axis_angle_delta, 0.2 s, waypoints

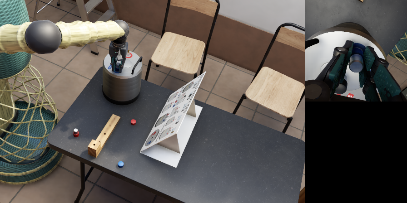R 633 103 247, 0 0 -100, -99 -14 0, 22. Camera 1081 -1120 1535, -13 64 -76, 94 31 10

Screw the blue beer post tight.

position: 0.0 0.0 0.0; gripper: 3.3
